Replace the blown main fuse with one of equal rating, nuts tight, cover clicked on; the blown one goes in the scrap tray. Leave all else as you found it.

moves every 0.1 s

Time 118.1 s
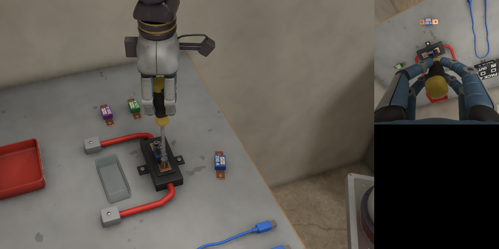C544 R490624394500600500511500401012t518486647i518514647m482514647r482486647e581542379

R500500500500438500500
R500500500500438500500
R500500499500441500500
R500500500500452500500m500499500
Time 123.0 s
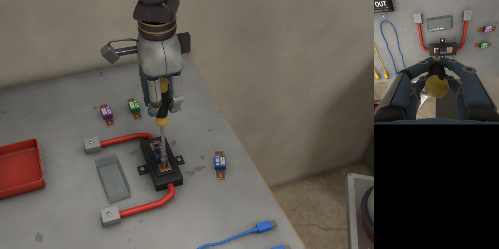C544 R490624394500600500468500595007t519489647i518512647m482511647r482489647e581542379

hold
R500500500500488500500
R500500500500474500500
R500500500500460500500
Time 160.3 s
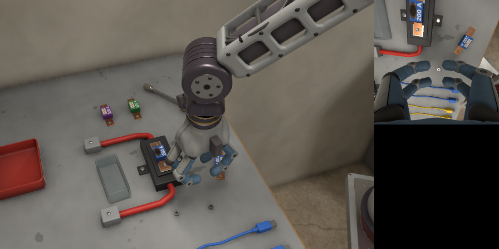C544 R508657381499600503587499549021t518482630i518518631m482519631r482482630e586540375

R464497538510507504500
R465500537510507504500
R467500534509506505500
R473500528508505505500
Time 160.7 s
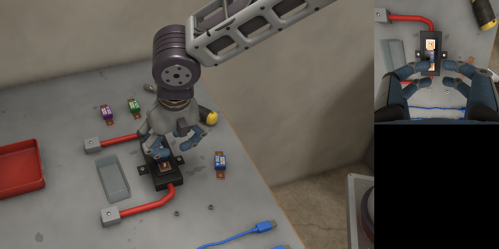C544 R492656399493598518592499539021t518482630i518518631m482519631r482482630e576544378

R480500521506504503500
R488500512504503502500
R495501505
hold
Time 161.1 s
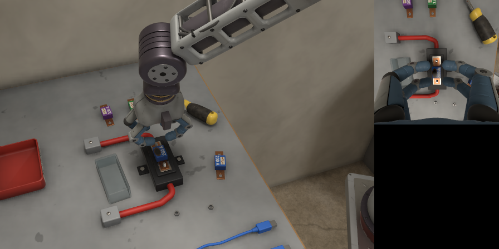C544 R486656405491597524594500535021t518482630i518518631m482519631r482482630e571545379

hold
hold
Rt500501507i500491503m500491503r500509503
Ri500496504m500495504r500505504
Ri500498504m500497504r500503504
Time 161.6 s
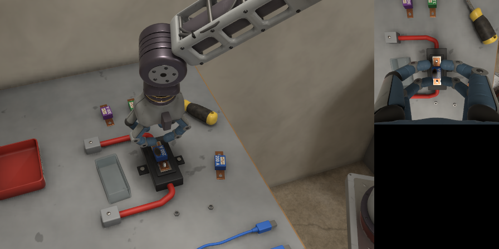C544 R486656405491597525594500535016t518482636i518514634m482514634r482487633e571545379

Rt500499503i500504505m500503505r500497505
Ri500505505m500505505r500495505
Rt500499502i500505505m500505505r500495505
Rt500499502i500505505m500505505r500495505
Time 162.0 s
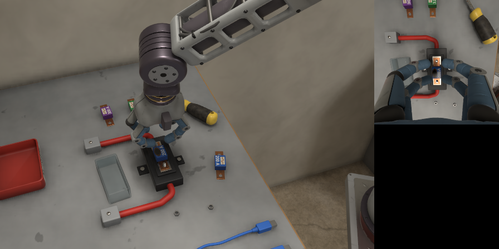C544 R486656405491597525594500535022t518481639i518519640m482518640r482482639e571545379

Ri500505505m500506505r500495505
Rt500499501i500506504m500506504r500494504
Rt500495504i500505503m500506503r500494504
Rt500492506i500504502m500504502r500495503
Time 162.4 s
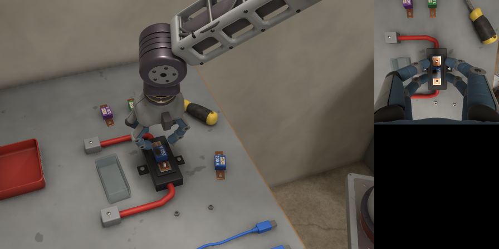C544 R486656405491597525594500535029t518480641i518525645m482525645r482476644e571545379

hold
Rt500496502
hold
hold
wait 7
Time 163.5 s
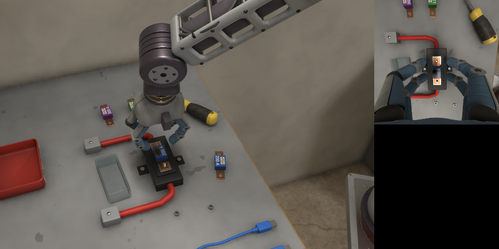C544 R486656405491597525594500535040t518472647i518528647m482528646r482472647e571545379

R500507500
R500514500
R500516500
R500514500500501500500
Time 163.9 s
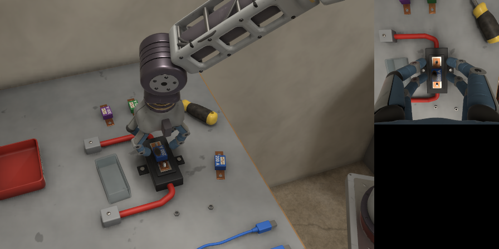C544 R486661405491597525594500535040t518472647i518528647m482528646r482472647e569546379

R500512500
R500510500
hold
R500502500
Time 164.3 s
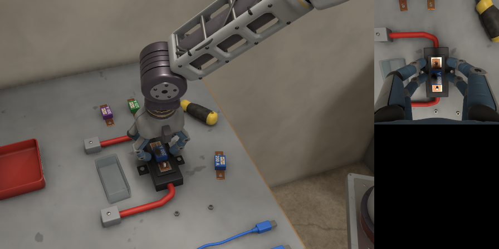C544 R486664405491597525594500534040t518472647i518528647m482528646r482472647e567547379

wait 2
Rm500496501r500504501
hold
Rm500496501r500504501
Rm500495501r500505500
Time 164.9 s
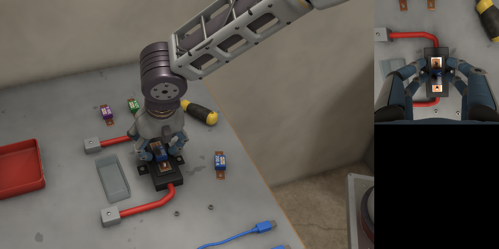C544 R486664405491597525594500534040t518472647i518528647m482525647r482475648e567547379

Rm500495500r500506500
Rm500494500r500506500
Rm500493500r500506500
Rm500493499r500507499
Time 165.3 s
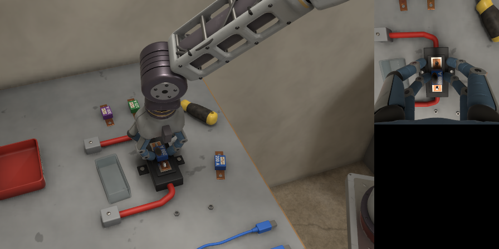C544 R486664405491597525594500534040t518472647i518528647m482520648r482481648e567547379

Rm500492499r500508499
Rm500492498r500508498
Rr500507498
hold
R500500500
R500497500
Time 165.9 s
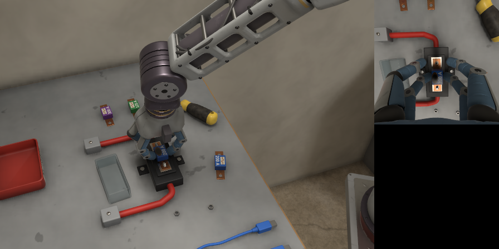C544 R486664405492597525594500534040t518472647i518528647m482519649r482483648e567547379

R500492500
R500489500r500507498
R499488500500498500500
R492487499499492500500
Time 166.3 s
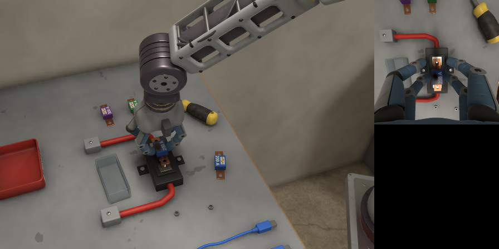C544 R486660405491597524593500536040t518472647i518528647m482519649r482483648e569546379

R483486498497483499500
R470491497496471500500
R460497496496460501500
R455500496497455502500
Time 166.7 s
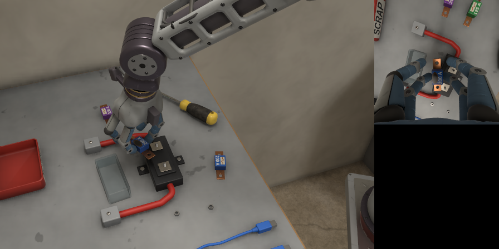C544 R474657403484598515573502568040t518472647i518528647m482519649r482483648e566548381

R454500495499454504500
R454500495500454506500
R455500495501454508500
R453500495502454510500
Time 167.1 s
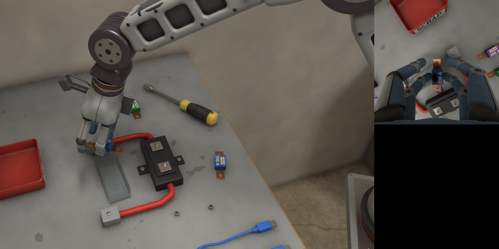C544 R455657401472596499516506599040t518472647i518528647m482519649r482483648e556555385

R449501494503457512500
R444502493503463511500
R442501493503477508500
R441501492501490504500
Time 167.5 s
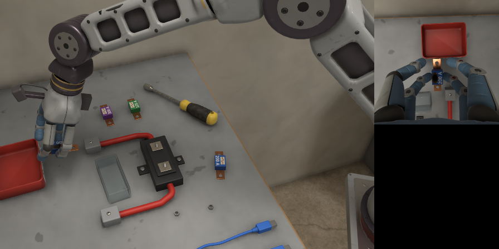C544 R432657397463592486465501594040t518472647i518528647m482519649r482483648e542566388

R444501491
R449502492
R461500494500500501500
R473500497
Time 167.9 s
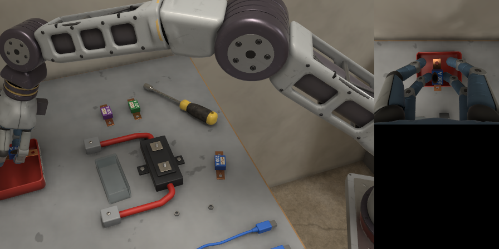C544 R410657394463592485463500593040t518472647i518528647m482519649r482483648e526585388

R487499498
hold
R500499500
hold
hold
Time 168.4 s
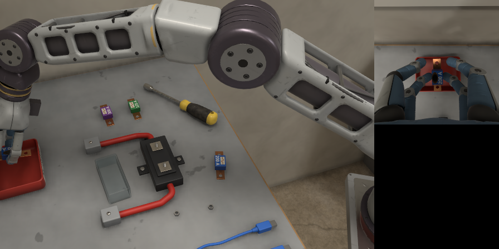C544 R407657394462591485463500593040t518472647i518528647m482519649r482483648e524589388

hold
hold
R500511501
R500522502500501500500
R500528502
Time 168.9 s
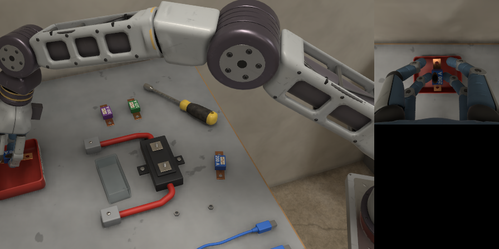C544 R407662394462591485464500593040t518472647i518528647m482519649r482483648e523589388

R500526500
R500521500
R500514500
hold
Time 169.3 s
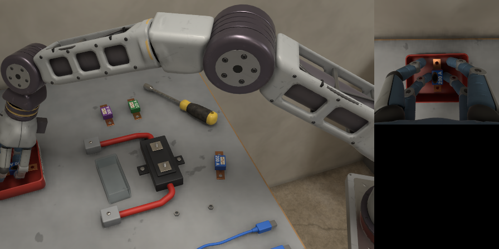C544 R407670394462591485464500593040t518472647i518528647m482519648r482483648e522592388

R500503500
Rm500495499
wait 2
Rm500503500r500494500
Rm500504500
Rm500506500
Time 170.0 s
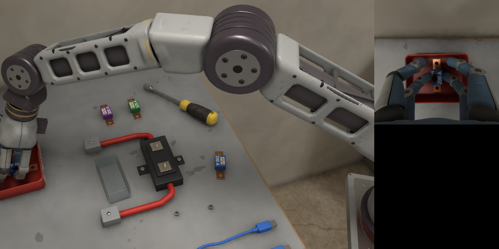C544 R407670394462591485464500593040t518472647i518528647m482519648r482481648e522592388

Rm500507501r500494501
Rm500507502r500494502
Rm500503502
Rm500500502r500497502
Rm500498501r500499501
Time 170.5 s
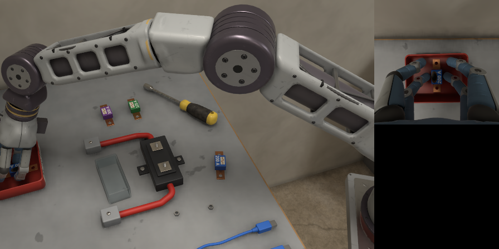C544 R407670395462591485464500593040t518472647i518528647m482522649r482478649e522592388

Rm500497501r500501501
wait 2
R500492499m500499498r500504498
R500480499500499500500m500498497r500505497
R504467500502496501500m500500497r500502498
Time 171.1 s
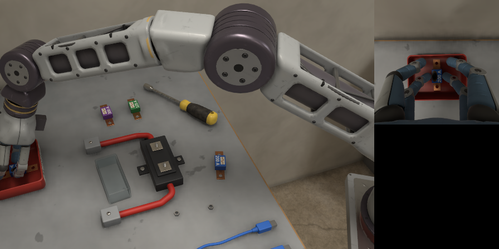C544 R407666394462591485463500593040t518472647i518528647m482519648r482481648e523590388

R510466501506490500500m500502499r500498499
R525475502515475500500m500503500r500496500
R539490502523461500500m500503500
R547497503526453500500r500498500
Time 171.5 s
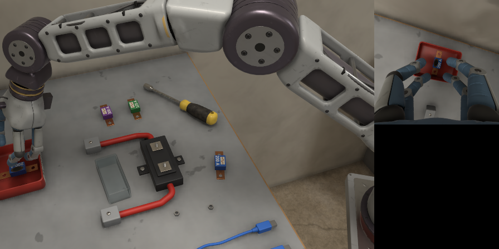C544 R417657395465593491435483574040t518472647i518528647m482521647r482479647e530578386

R547500504526451498500
R547500504525451496500r500499500
R547500503524451494500
R547500503523451492500
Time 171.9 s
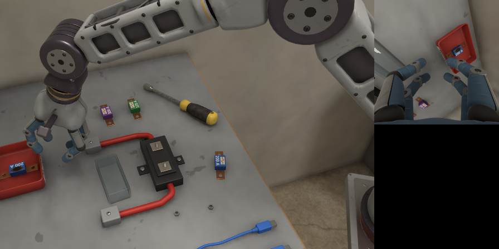C544 R437657397471596503404471505040t518472647i518528647m482523647r482478647e543564383

R547500503523450491500
R547500503522450489500
R547500504521450487500
R547501504520451486500
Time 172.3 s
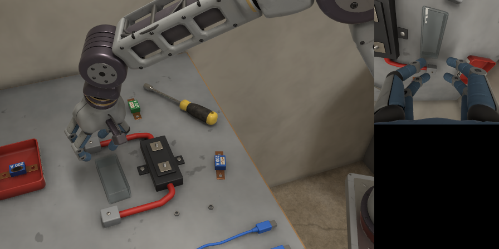C544 R457657399478596516426494433040t518472647i518528647m482523647r482477647e555554380

R547500504519451485500
R546500503518451483500
R546500503517451481500
R547500503516452479500
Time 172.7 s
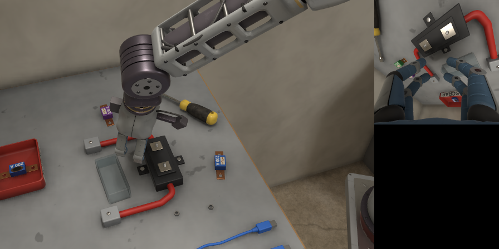C544 R477657401485595528490527404040t518472647i518528647m482523647r482477647e567547377

R547500504516452478500
R547500504515452476500
R547501503513453475500
R546501503512454473500
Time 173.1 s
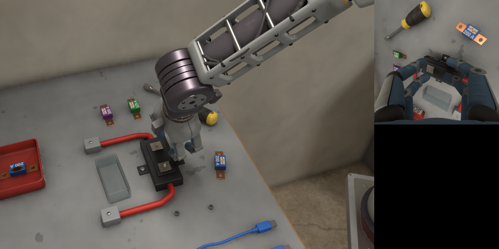C544 R497657403492591540562536431040t518472647i518528647m482523647r482477647e578543375

R547501503512454472500
R546501504511455471500
R543503504509459472500
R528511502505473480500
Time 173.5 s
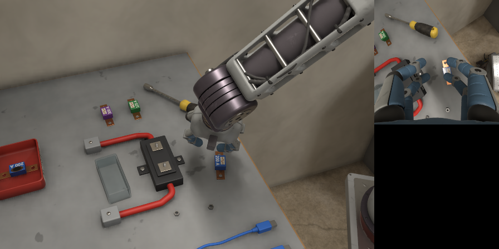C544 R517657405498586551599508489040t518472647i518528647m482523647r482477647e588540373

R513517501502488491500
R503513500501497497500
R501505500
hold
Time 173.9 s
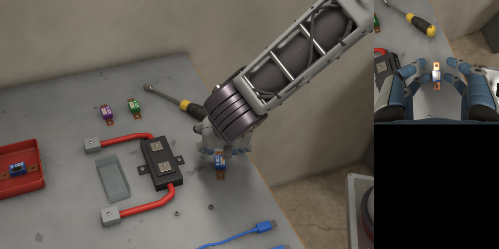C544 R520662405500585553600500501040t518472647i518528647m482523647r482477647e586540373

hold
hold
Rt500502500i500498500m500504500r500496500
hold
Rm500503500
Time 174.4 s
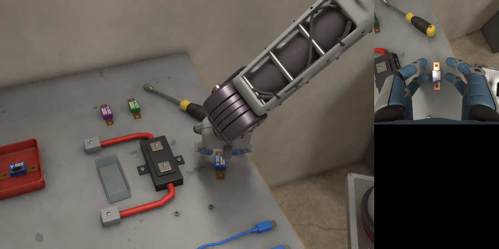C544 R520662405500585553600500500036t518474647i518526647m482526647r482474647e585540373

hold
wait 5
R500508500
R500516500
R499519500500499500500
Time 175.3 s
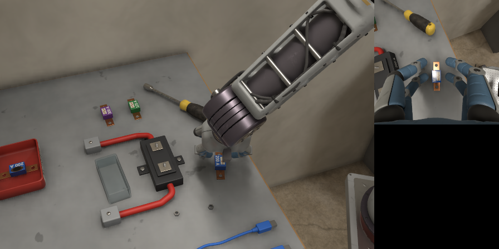C544 R520664405500585553600500500036t518474647i518526647m482526647r482474647e583541373

R500516500
R500513500
R500511500
R500506500
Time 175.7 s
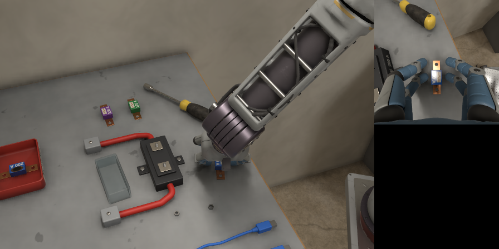C544 R520671405500585553600500501036t518474647i518526647m482526647r482474647e578543373

hold
hold
R500500500
R500499500
hold
R500499500
Rr500501499
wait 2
Rm500496501r500504501
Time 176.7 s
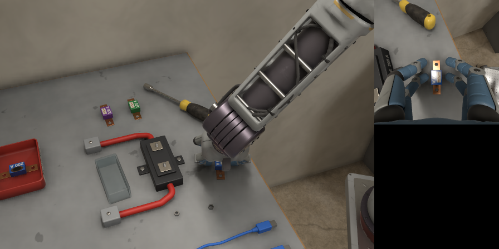C544 R520671405500585553600500501036t518474647i518526647m482526646r482474646e578543373

hold
Rm500496501r500504501
Rm500495501r500505501
Rm500494500r500505500
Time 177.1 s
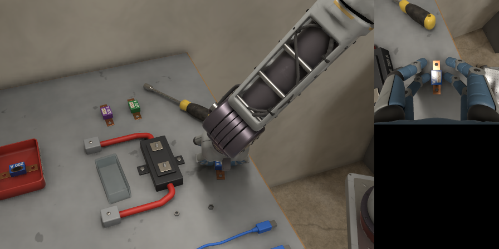C544 R520671405500585553600500501036t518474647i518526647m482522648r482479647e578543373

Rm500493500r500506500
Rm500493499r500507499
Rm500492498r500507499
Rr500508499
hold
Rr500507498
hold
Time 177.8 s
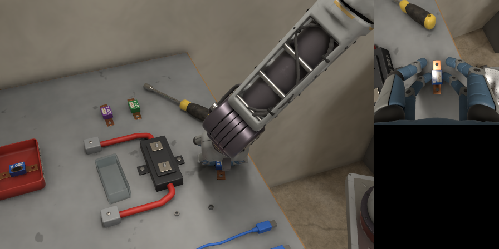C544 R520670405500585553600500501036t518474647i518526647m482518648r482482649e578543373

R500499500
R500493500
R500485500
R500477500
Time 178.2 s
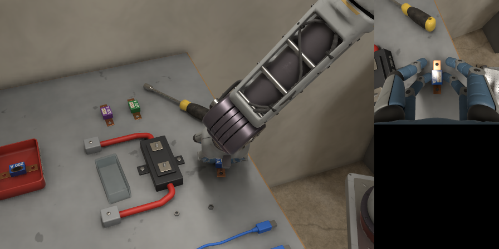C544 R520667405500585553600500501036t518474647i518526647m482518648r482482648e581542373

R498475499500499500500
R485476497500495500500
R470481494499491500500
R458489491499487500500
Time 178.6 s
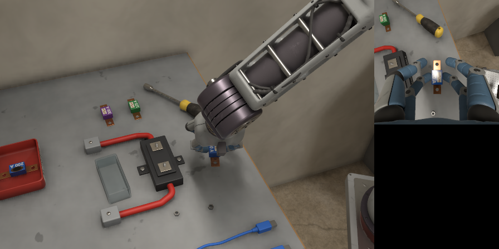C544 R516659404497585553600500506036t518474647i518526647m482518648r482482648e586540373

R452496490500485500500
R453500490501485500500
R458500492500486500500
R468500494500489501500
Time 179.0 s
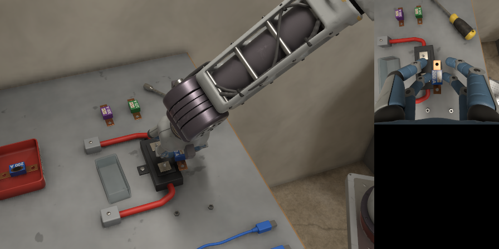C544 R494657400486585551596499528036t518474647i518526647m482518648r482482648e576543372

R479500496500493501500
R490500497
hold
R500500500
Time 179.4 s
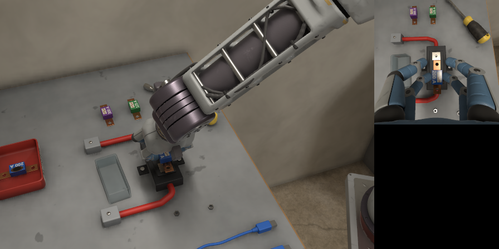C544 R489657398482585550594500534036t518474647i518526647m482518648r482482648e574544371

hold
R500500500500499500500
hold
hold
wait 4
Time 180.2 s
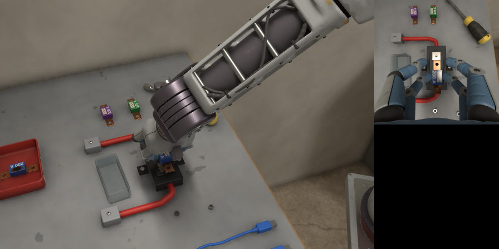C544 R489657398482585549594500535036t518474647i518526647m482518648r482482648e574544371

R497500506
R495500512
R494500514
R495501512
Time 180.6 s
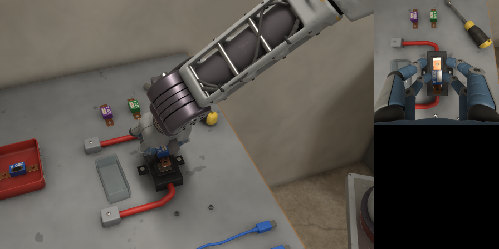C544 R487657403482585549594500535036t518474647i518526647m482518648r482482648e573545373

R496503508
R498504503
R500503500
hold
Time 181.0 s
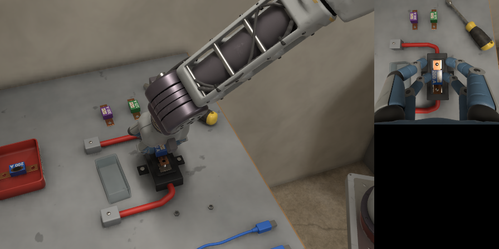C544 R486658404482585549594500535036t518474647i518526647m482518648r482482648e571545373

hold
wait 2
R500502500
R500504500
R500506500
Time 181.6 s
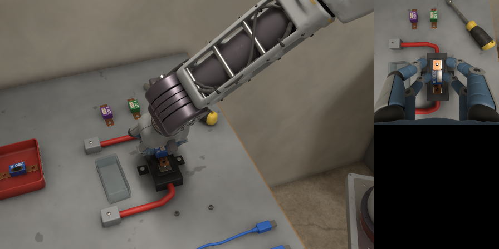C544 R486659404482585549594500535036t518474647i518526647m482518648r482482648e571546373

R500506500
R500506500
R500505500
R500503500
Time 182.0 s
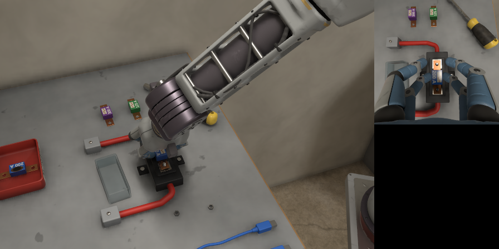C544 R486662404482585549594500535036t518474647i518526647m482518648r482482648e569546373

hold
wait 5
Rm500506500r500494500
Rm500505499r500495499
hold
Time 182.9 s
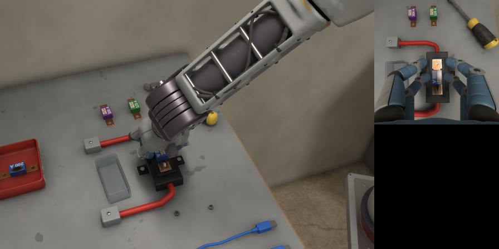C544 R486662404482585549594500535036t518474647i518526647m482522648r482479648e569546373

Rm500505499r500495499
hold
hold
hold
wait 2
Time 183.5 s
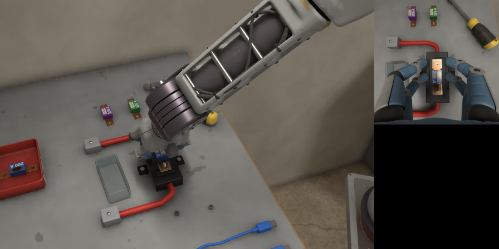C544 R486662404482585549594500535036t518474647i518526647m482526647r482474647e569546373

R500489499500502501500t500486495i500515495m500514495r500485495
R501480497498506503500t500489491i500511491m500511490r500489490
R504483489491521510500t500496487i500505487m500505487r500495487
R506495482485537517500t500506488i500496488m500496488r500504488
